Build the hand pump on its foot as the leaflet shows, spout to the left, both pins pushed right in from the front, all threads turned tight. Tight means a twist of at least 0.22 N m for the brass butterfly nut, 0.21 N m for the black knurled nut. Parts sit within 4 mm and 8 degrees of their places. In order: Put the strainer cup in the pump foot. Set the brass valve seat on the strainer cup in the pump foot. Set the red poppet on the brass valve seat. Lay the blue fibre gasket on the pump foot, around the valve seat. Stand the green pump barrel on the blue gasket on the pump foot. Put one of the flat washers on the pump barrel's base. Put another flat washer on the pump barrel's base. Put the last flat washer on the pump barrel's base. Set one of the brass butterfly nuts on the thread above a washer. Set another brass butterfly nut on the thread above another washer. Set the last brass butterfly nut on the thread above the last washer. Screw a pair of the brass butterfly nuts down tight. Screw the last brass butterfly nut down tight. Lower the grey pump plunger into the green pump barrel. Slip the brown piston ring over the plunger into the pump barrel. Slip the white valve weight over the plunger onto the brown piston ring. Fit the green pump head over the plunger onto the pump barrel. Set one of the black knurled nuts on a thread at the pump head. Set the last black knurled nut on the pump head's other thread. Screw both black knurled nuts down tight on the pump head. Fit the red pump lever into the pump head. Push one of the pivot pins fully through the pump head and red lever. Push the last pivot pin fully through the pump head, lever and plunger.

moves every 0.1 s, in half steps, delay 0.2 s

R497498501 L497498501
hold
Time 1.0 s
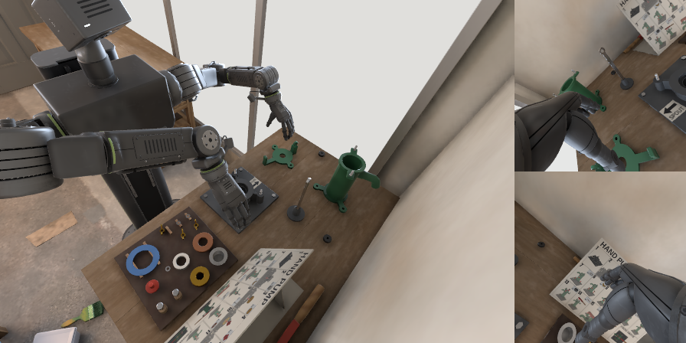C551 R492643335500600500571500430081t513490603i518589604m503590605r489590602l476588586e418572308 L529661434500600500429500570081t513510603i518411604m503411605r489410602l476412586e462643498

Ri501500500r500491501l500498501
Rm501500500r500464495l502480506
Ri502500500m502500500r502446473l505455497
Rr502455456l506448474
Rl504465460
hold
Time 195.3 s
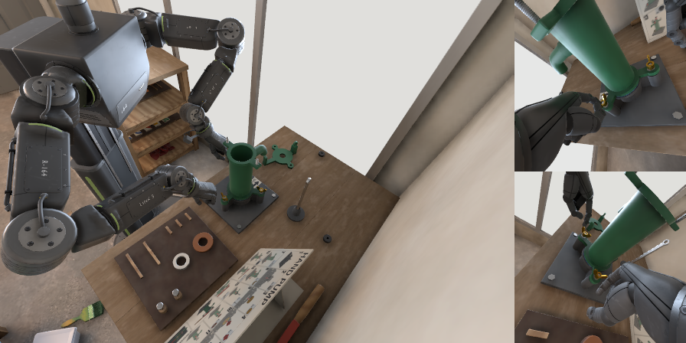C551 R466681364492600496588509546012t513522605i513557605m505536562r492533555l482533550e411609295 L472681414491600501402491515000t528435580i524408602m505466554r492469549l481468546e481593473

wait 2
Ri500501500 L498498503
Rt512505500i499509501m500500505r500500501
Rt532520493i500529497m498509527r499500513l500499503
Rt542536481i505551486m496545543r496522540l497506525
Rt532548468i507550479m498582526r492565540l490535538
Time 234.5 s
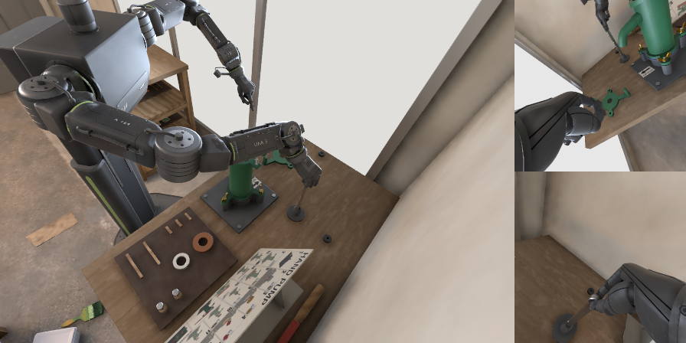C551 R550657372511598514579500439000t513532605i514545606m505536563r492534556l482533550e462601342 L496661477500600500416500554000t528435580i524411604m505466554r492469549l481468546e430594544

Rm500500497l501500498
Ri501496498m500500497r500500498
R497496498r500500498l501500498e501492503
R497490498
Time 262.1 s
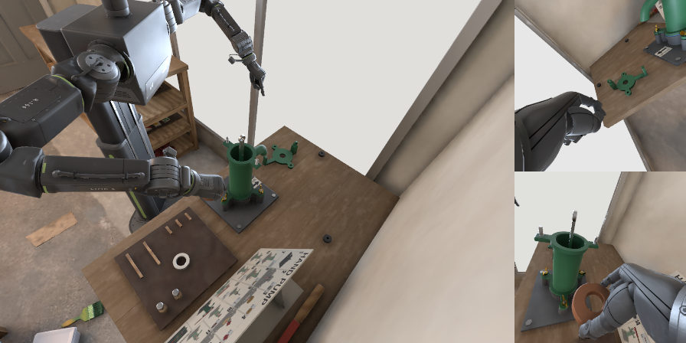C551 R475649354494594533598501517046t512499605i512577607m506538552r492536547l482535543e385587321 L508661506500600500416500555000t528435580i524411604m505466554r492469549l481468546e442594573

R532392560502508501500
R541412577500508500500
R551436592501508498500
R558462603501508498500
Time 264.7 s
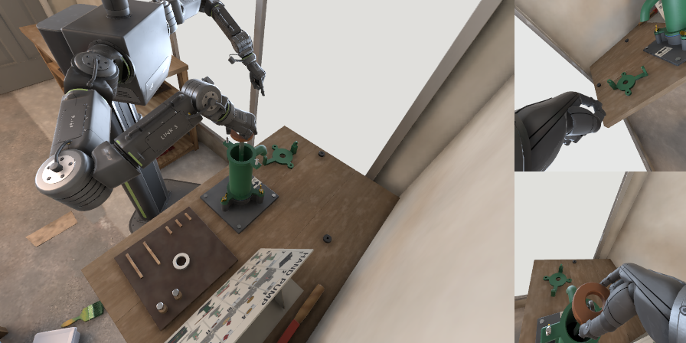C551 R496623388498594534600500506046t512499605i512578607m506538552r492536547l482535543e419601322 L508661506500600500416500555000t528435580i524411604m505466554r492469549l481468546e442594573

R497580501
R497580501
R497564501
R497544501
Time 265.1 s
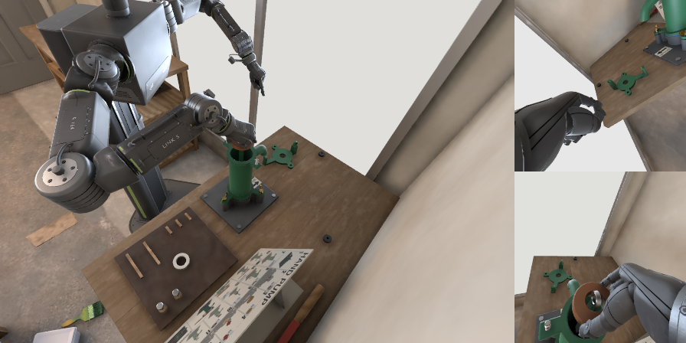C551 R496634388498594534600500506046t512499605i512578607m506538552r492536547l482535543e417604322 L508661506500600500416500555000t528435580i524411604m505466554r492469549l481468546e442594573

R496522500
hold
hold
R498500499
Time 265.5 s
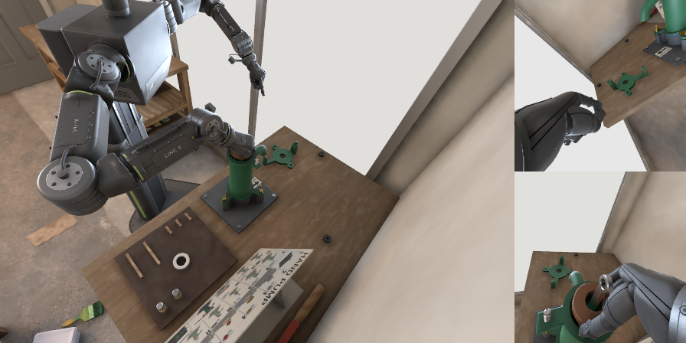C551 R496642388498594534600500506046t512499605i512578607m506538552r492536547l482535543e416607322 L508661506500600500416500555000t528435580i524411604m505466554r492469549l481468546e442594573

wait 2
Rt500506501i500497501
Rt499500500i500501500
Rt500499500
Rt500498500i500501500
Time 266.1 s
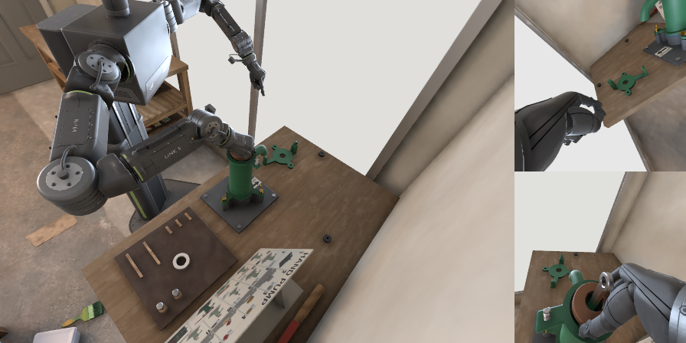C551 R496643388498594534600500506046t512499605i512578607m506538552r492536547l482535543e416607322 L508661506500600500416500555000t528435580i524411604m505466554r492469549l481468546e442594573

hold
Rt500496500i500502500m500499503r500500501l500500501
Ri500503500m500499506r500499503l501498503
Ri500504499m500498506r500497504l500498504
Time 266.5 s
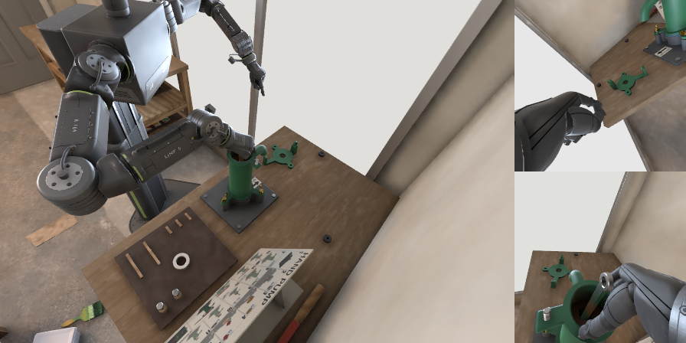C551 R496643388498594534600500506049t512497605i512580607m506538552r492536547l482535543e416607322 L508661506500600500416500555000t528435580i524411604m505466554r492469549l481468546e442594573

R498496499t501499500m500499506r500499505l500499503
R494480494i500503499m500500504
R487464483500496500500m500501503r500500502l500500501
R466466455500488500500r500500502l500500501
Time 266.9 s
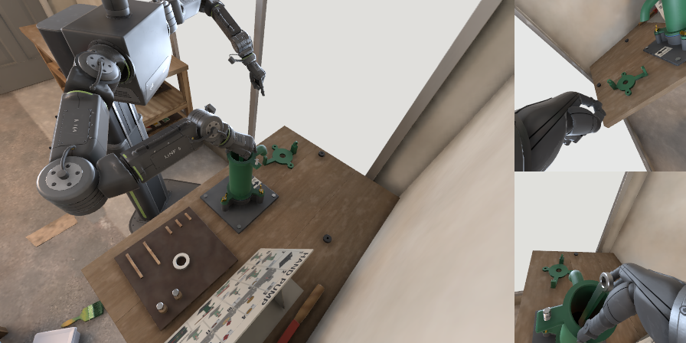C551 R496643388498594534600500506053t512494605i512583606m506536559r492533551l482533546e416607322 L508661506500600500416500555000t528435580i524411604m505466554r492469549l481468546e442594573

R446478425502480501500m500500501
R432492401500474500500r500500502l501500501
R427498391500472500500l501500502
R426510388500470500500
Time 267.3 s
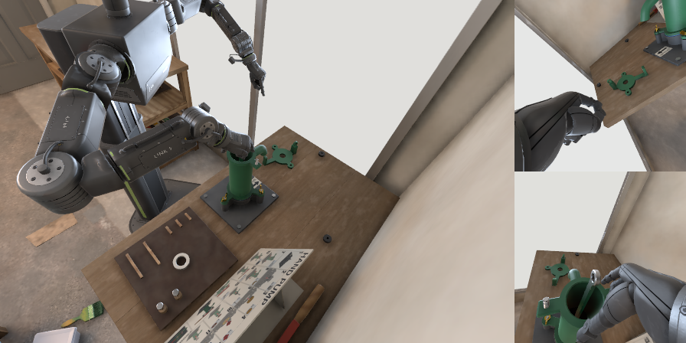C551 R492638382496594534599500512054t513494605i512584605m506537562r492534554l482533548e408601320 L508662506500600500416500555000t528435580i524411604m505466554r492469549l481468546e442594573

R428522389500468500500
R431540396500468500500l500500501
R434558402500466500500
R440576412500466500500
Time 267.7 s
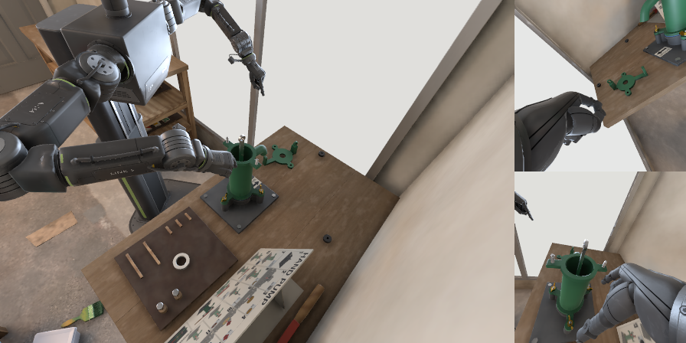C551 R479640363490594533596500528054t513494605i512585605m506536562r492534555l482533549e391589320 L508661506500600500416500555000t528435580i524411604m505466554r492469549l481468546e442594573

R445592420500466500500
R450602427500468500500
R453608434499470502500
R455610437497470501500
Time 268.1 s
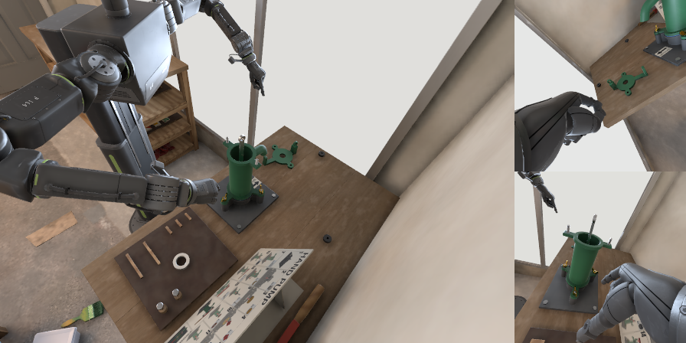C551 R469651348484594531589500546054t513494605i512585605m506536562r492534555l482533550e386586321 L508661506500600500416500555000t528435580i524411604m505466554r492469549l481468546e442594573

R455612437497470501500
R455612437498468499500
R455612437500468500500
R457610438498470499500
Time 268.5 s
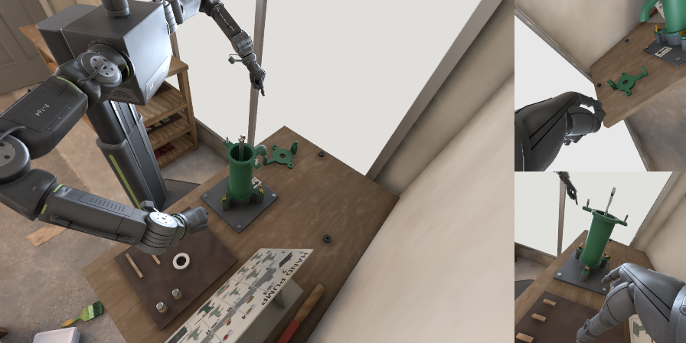C551 R461670336479594528580500560054t513494605i512585605m506536562r492534555l482533550e391592320 L508661506500600500416500555000t528435580i524411604m505466554r492469549l481468546e442594573

R458610441498472499500
R466604455497478501500
R476592470497484501500e551564511
R487560486
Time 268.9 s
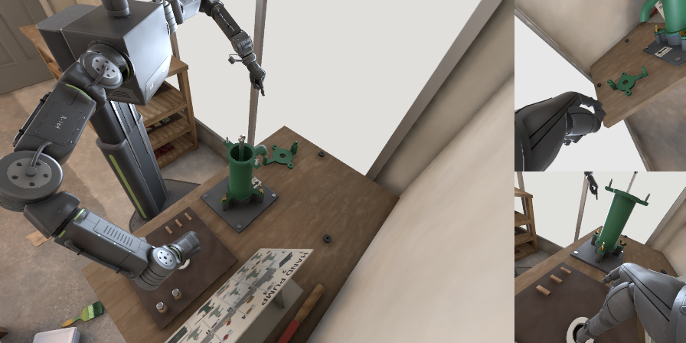C551 R455686327475594525570499572054t513494605i512585605m506536562r492534555l482533550e399602320 L508661506500600500416500555000t528435580i524411604m505466554r492469549l481468546e442594573

R494530494
hold
hold
hold
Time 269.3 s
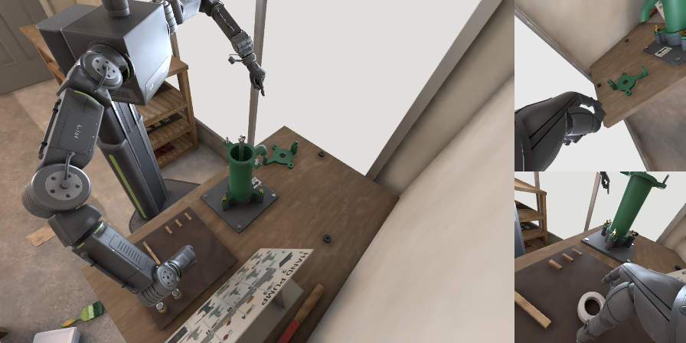C551 R451701322473594522563500578054t513494605i512585605m506536562r492534555l482533550e405610321 L508661505500600500416500555000t528435580i524411604m505466554r492469549l481468546e442594573

hold
hold
hold
R501498503
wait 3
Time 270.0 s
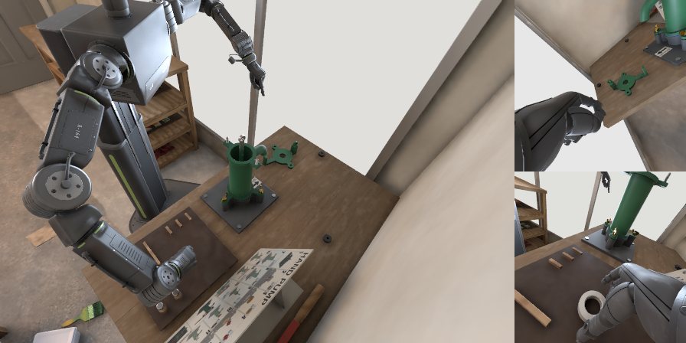C551 R451701322473594521563501578054t513494605i512585605m506536562r492534555l482533550e405610321 L508661506500600500416500555000t528435580i524411604m505466554r492469549l481468546e442594573

R500510500501498498500t500502500i500496500
R500520500t500505500i500494500
R500528500
R497526501t500504500
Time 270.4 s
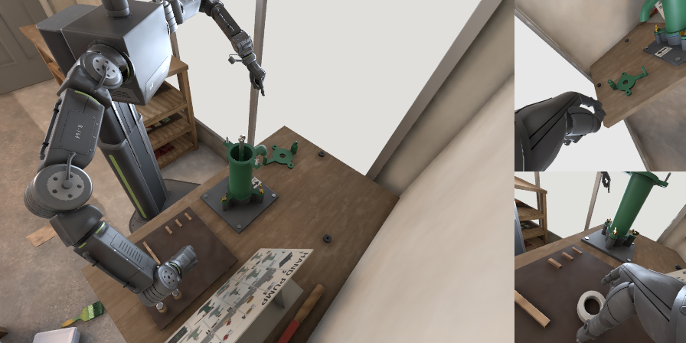C551 R451701322473594521563500578053t513494605i512584605m506536562r492534555l482533550e406611322 L508661506500600500416500555000t528435580i524411604m505466554r492469549l481468546e442594573

R497518501t500507501i501491501l500500499
Rt500501500i501500500l500499500
Ri500501500l500499500
Rl500500501
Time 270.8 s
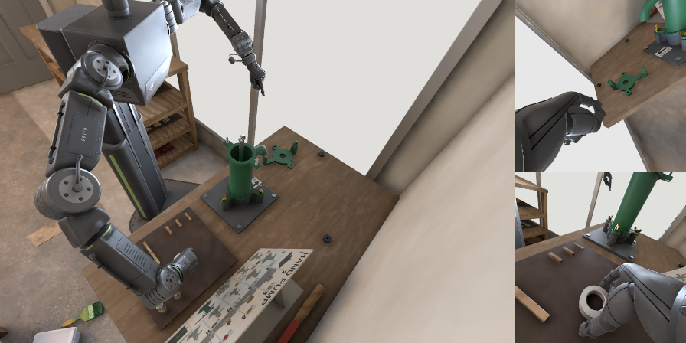C551 R451706322473594522562500578042t513501605i513575606m506536562r492534555l482533550e408614323 L508661506500600500416500555000t528435580i524411604m505466554r492469549l481468546e442594573

hold
Ri500501500
Rt500504500i500495500
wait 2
Rt500504500i500495500
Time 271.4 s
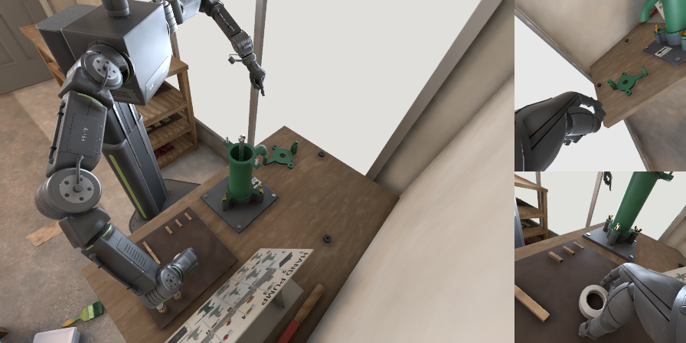C551 R451706322473594522562500578045t513500605i513578605m506536562r492534555l482533551e408615323 L508661506500600500416500555000t528435580i524411604m505466554r492469549l481468546e442594573

Ri500495500
Rt500503500i500495500
Rt500503500i500499500
Rt500503500i500501500
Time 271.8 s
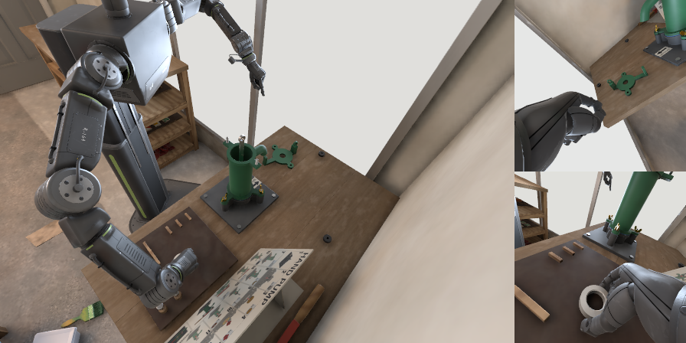C551 R451706322473594522562500578036t513505605i513570605m506536562r492534555l482533551e408615323 L508661506500600500416500555000t528435580i524411604m505466554r492469549l481468546e442594573

Rt500504500
hold
Rt499500500
Rt499504500i500495500l500500499
Rt500508499i501490499m500500498r500500498l500500498
Rt500512499i501487499m500500497l501500498
Rr500500497l501500498
Rt501514499i501487499m500500497l501501498
Rm500500497r500500498
Rr500500498l500500498
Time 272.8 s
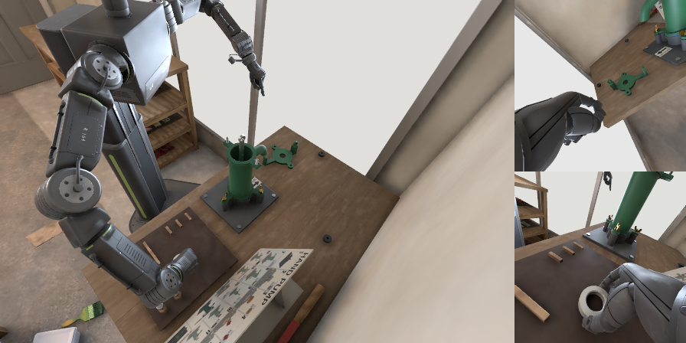C551 R451706322473594522562500578031t513508604i513567605m506536559r492534553l483533548e408615323 L508661506500600500416500555000t528435580i524411604m505466554r492469549l481468546e442594573

Rm500500497r500500498l500500498
hold
R499496502m500500497r500500498l500500498
R501478503
R501454505
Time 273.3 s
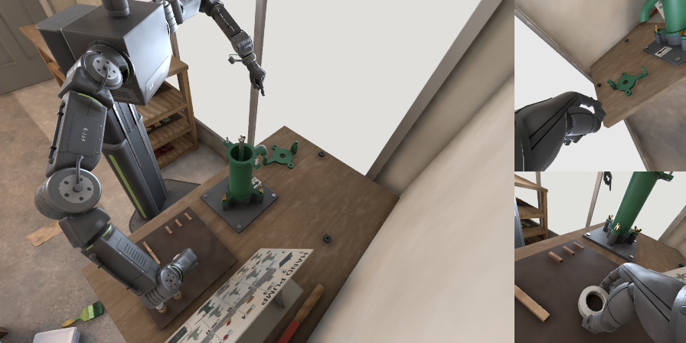C551 R451706322473594522562500578031t513509605i513567606m506536555r492534550l482533546e408615323 L508661506500600500416500555000t528435580i524411604m505466554r492469549l481468546e442594573

R510424515500506500500m500501499r500501498l500501499
R516402528500514500500
R523388541500520500500
R526380547500524500500
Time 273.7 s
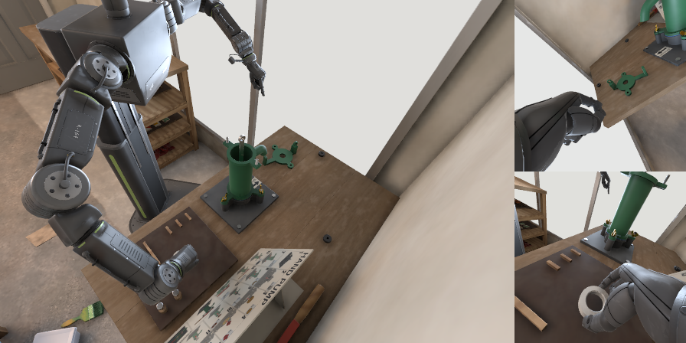C551 R452698323474594522564500577031t513509605i513567606m506537553r492534548l482534544e405610321 L508661505500600500416500555000t528435580i524411604m505466554r492469549l481468546e442594573

R529378549500524500500r499501499l500501499
R531376550503526499500
R531376550503526499500
R529376549503526499500
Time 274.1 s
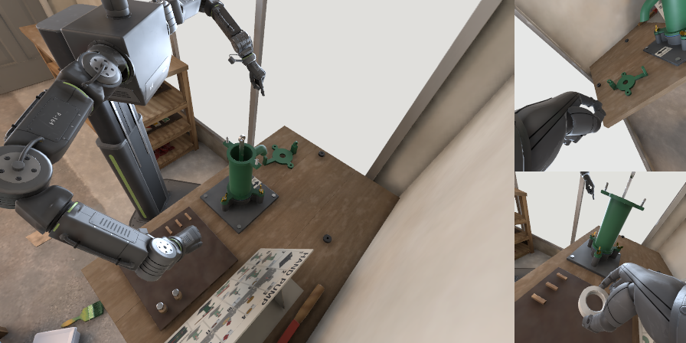C551 R457679330476594524573501568031t513509605i513567606m506537553r492535547l482535543e396597320 L508661506500600500416500555000t528435580i524411604m505466554r492469549l481468546e442594573

R529376549501524498500
R529376549500524500500
R529376549500524500500e470476508
R529378549502526501500
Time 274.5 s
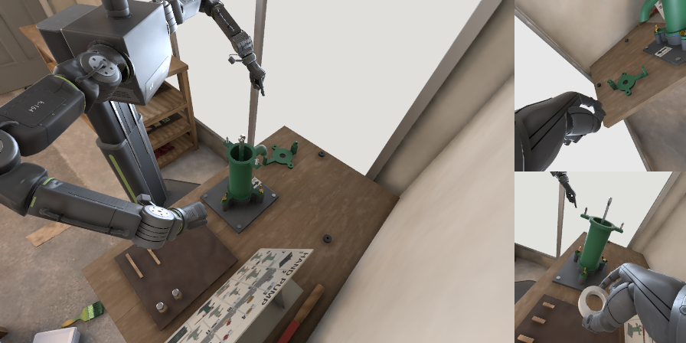C551 R463658338481594527582500557031t513509605i513567606m506537553r491535547l482535543e388588321 L508661506500600500416500555000t528435580i524411604m505466554r492469549l481468546e442594573

R530378552503526499500
R533382556503526499500
R537390563503526499500
R545400574501528498500
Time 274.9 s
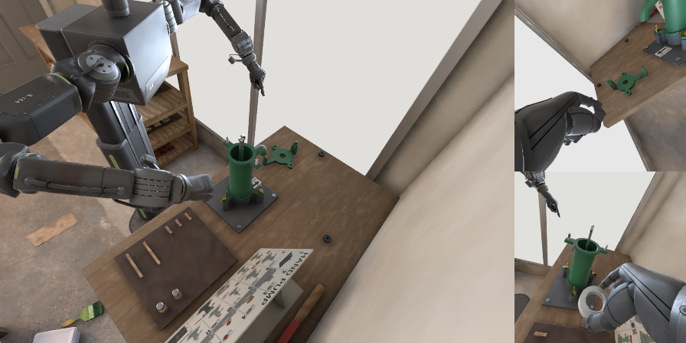C551 R468638347485594530590500544031t513509605i513567606m506537553r491535547l482535543e383584322 L508661506500600500416500555000t528435580i524411604m505466554r492469549l481468546e442594573

R554418587501528498500
R561438598500528500500
R566460605503528499500
R571478610503528499500
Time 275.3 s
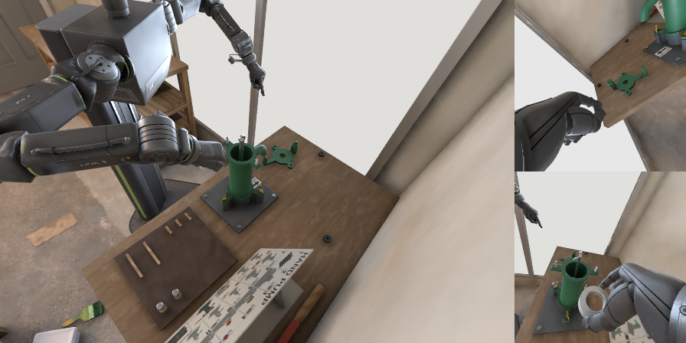C551 R475623357489594531595500532031t513509605i513567606m506537553r491535547l482535543e385585321 L508661506500600500416500555000t528435580i524411604m505466554r492469549l481468546e442594573

R571490613503528499500e632572502
R568498611501526498500
R555516589501520498500
R536532565501514498500
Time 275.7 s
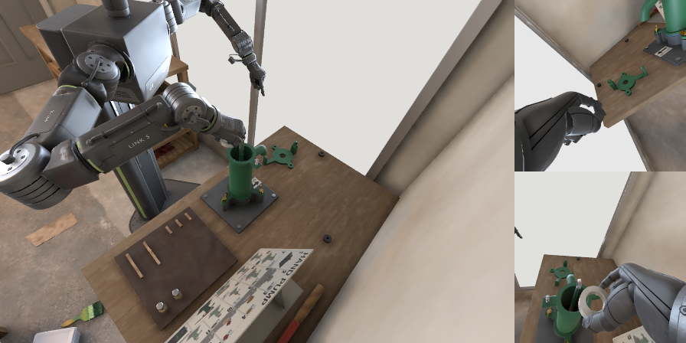C551 R489618377494594533599501515031t513509605i513567606m506537553r491535547l482535543e404596319 L508661506500600500416500555000t528435580i524411604m505466554r492469549l481468546e442594573

R518532536
hold
hold
hold
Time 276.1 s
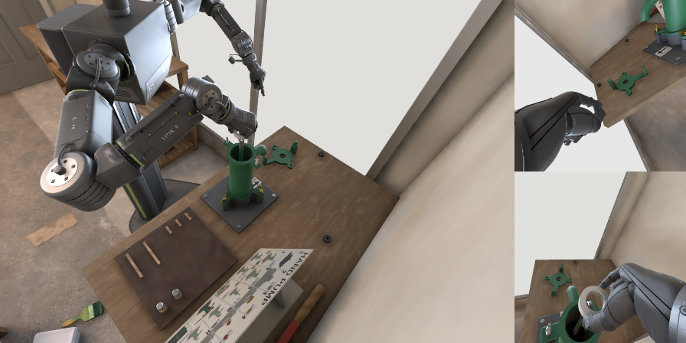C551 R496623388497594534600500507031t513509605i513567606m506537553r491535547l482535543e419603322 L508662506500600500416500555000t528435580i524411604m505466554r492469549l481468546e442594573

hold
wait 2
R497500498
hold
hold
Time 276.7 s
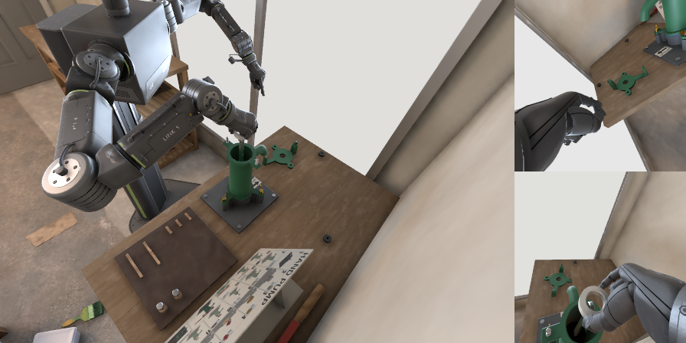C551 R496623388497594534600500507031t513509605i513567606m506537553r491535547l482535543e420604322 L508661506500600500416500555000t528435580i524411604m505466554r492469549l481468546e442594573

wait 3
R497498501
R497510501
R497526501
R497550501
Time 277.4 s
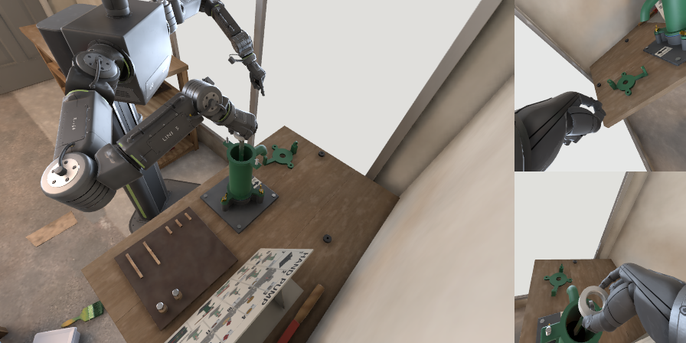C551 R496624388498594534600500507031t513509605i513567606m506537553r491535547l482535543e419604322 L508661506500600500416500555000t528435580i524411604m505466554r492469549l481468546e442594573

R497566501
R496580500
R497580498
R497564498
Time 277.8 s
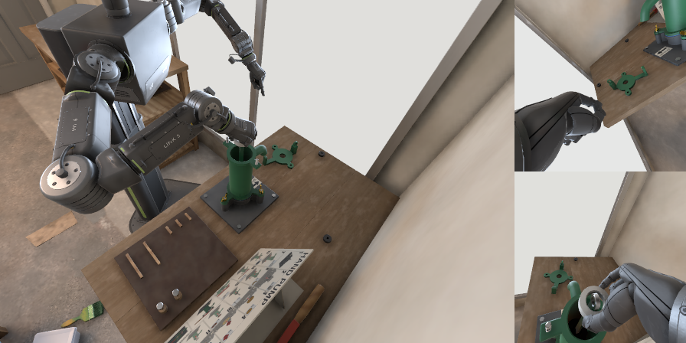C551 R496632388497594534600500507031t513509605i513567606m506537553r491535547l482535543e418606322 L508661506500600500416500555000t528435580i524411604m505466554r492469549l481468546e442594573

R497544501
R497522501
hold
R497500501500502500500
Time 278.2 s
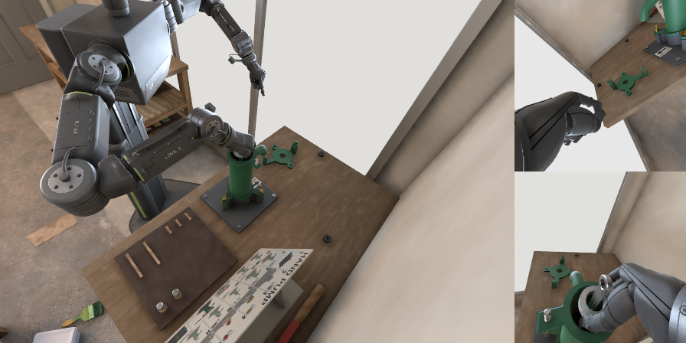C551 R496643388497594534600500507031t513509605i513567606m506537553r491535547l482535543e416608322 L508661506500600500416500555000t528435580i524411604m505466554r492469549l481468546e442594573

hold
R498498499
hold
Rt500507499i500494499
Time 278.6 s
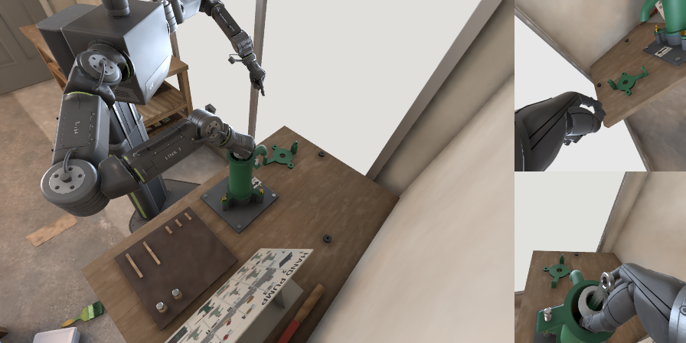C551 R496643388498594534600500506031t513509605i513567606m506537553r491535547l482535543e416609323 L508661506500600500416500555000t528435580i524411604m505466554r492469549l481468546e442594573

Rt501500500i500499500
Rt500499500i500501500
Rt500498500i500501500
Rt500498500i500502500
Rt500495500i500507500m500499503r500499502l500499501
R497500501i500508500m500499506r500499505l501498504
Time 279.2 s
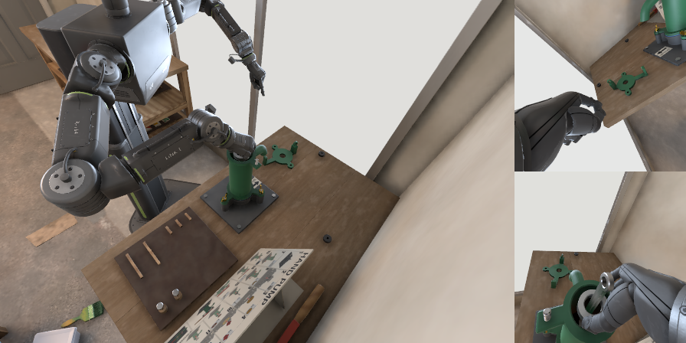C551 R496643388498594534600500506033t513507605i512568606m506537553r491535547l482535543e416609323 L508661506500600500416500555000t528435580i524411604m505466554r492469549l481468546e442594573

Rm500499507r500499504l500499503
Rl500499505
Rt499499500m500500504r500500502l500499503
Rl501499503
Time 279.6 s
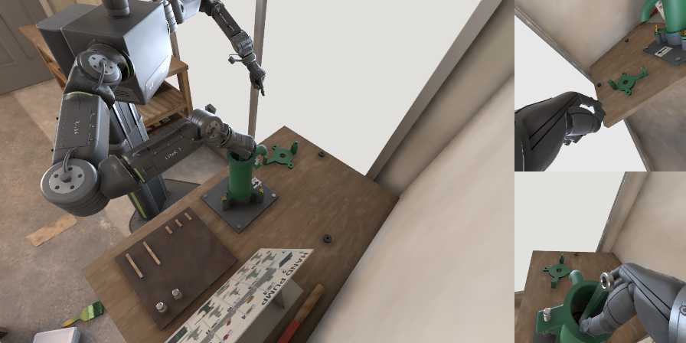C551 R496643388498594534600500506040t513503605i512576606m506536558r491534551l482534546e416609323 L508661506500600500416500555000t528435580i524411604m505466554r492469549l481468546e442594573

Rr500500502
Rr500500502l501500501
Rl500500501
Rr500500502
hold
Li501495498
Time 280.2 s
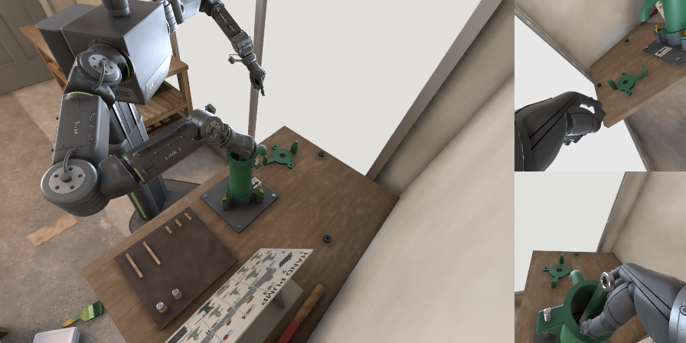C551 R496643388498594534600500506042t512502605i512577606m506536562r491534554l482533549e416609323 L508661506500600500416500555000t528435580i524411604m505466554r492469549l481468546e442594573

Lt499505506i500497498m500501503
Lt497523520i498499499m500502518r500499501
Lt492549527i496502501m500478545r500499503l500500501
Lt488564519i496502501m500450547r500499504l501499503
Lt487557506m501449533r500499504
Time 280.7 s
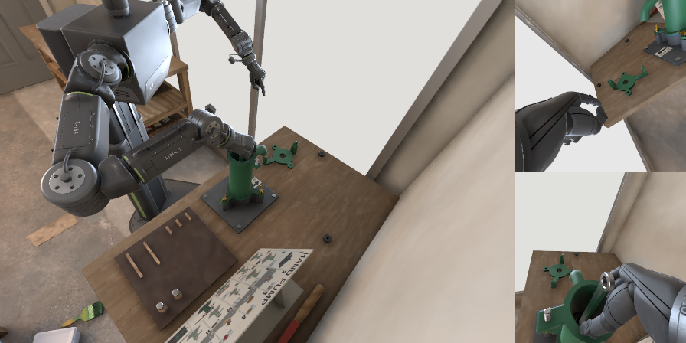C551 R496643388498594534600500506042t512502605i512577606m506536562r492534555l482533550e416609323 L508661506500600500416500555000t527445591i523409603m505469564r492468550l481468546e442594573

Li499502501m501463510r500498503l501499503
Lm501482500r500499501l500500501
Lm500491499r500499501l500500501
hold
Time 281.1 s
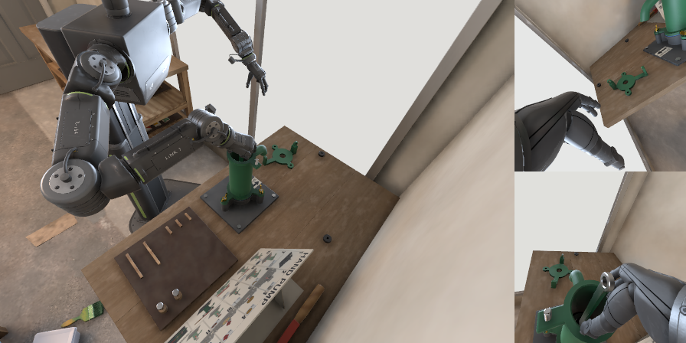C551 R496643388498594534600500506042t512502605i512577606m506536562r492534555l482533550e416609323 L508661506500600500416500555077t514505605i520410604m505419606r492467554l482468549e442594573

R498494499 L503500495t500494501i500503501m500504500
R498476499 L525510477500502500500t500489501i500508501m500511500
R498454499 L548520456500504500500t500486501i500512501m500512500
R497430501 L572530435500508500500t500488500i500512500m500512500
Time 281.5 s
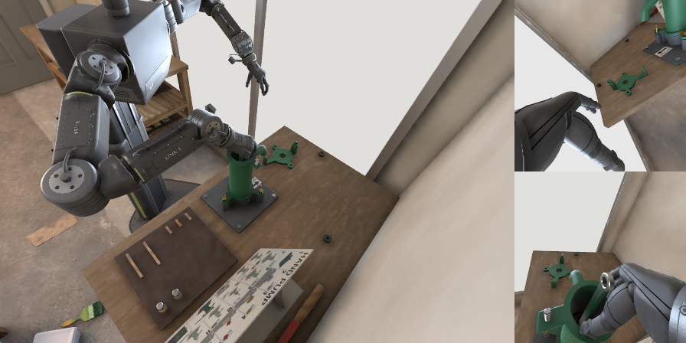C551 R496643388498594534600500506042t512502605i512577606m506536562r492534555l482533550e416609323 L508662505500600500416500555081t513507604i520412605m505413605r492466555l482468550e442594573

R500414500 L586536423500508500500t500489500i500510500m500512500
R499402502 L594538418501510498500t500495500i500511500m500510500
R500400507498498499500 L595538416501510498500t500494500i500504500m500505500
R509408524497494498500e554478510 L594536418499510497500i500504500m500503500e602510404
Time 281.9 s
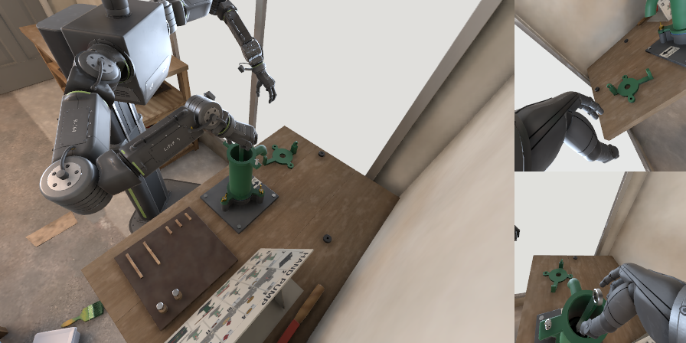C551 R496632388498594534600500506042t512502605i512577606m506536562r492534555l482533550e417607322 L520667495499600500419499558052t513492605i520427606m505429605r492466555l482468550e457593565

R521424547493488496500e578474522 L594536418499508497500t500495500m500502500e594512397
R539454573488484493500e598468534 L594538418499508497500t501484497i500508499m500508498r500500499l500499499e583516391
R550480593484480491500e608462546 L594538418498508499500t500496500i500502500m500502500r500500501l500499500e578522385
R557500605481478489500e608454553 L588536424498508499500t500503500m500499500
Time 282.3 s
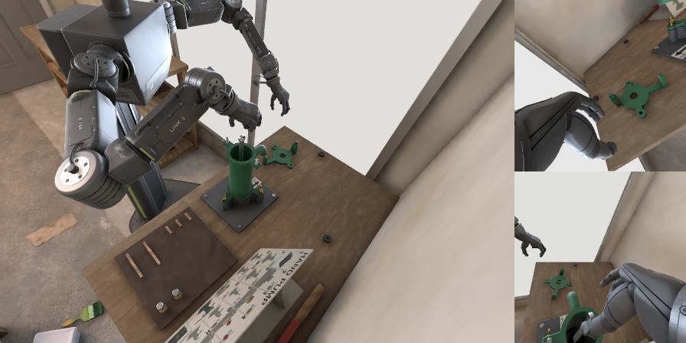C551 R497618391498595532600499509042t512502605i512577606m506536562r492534555l482533550e425603324 L534673483499600500422499562043t513488605i520432606m505433605r492466555l482468550e475594550

R556508606481478489500e602448559 L575530435499508497500i500497500m500496501l500500501
R552508599481480489500e593460563 L548516456
R541508586484482491500e579476559 L522506478
R525504556
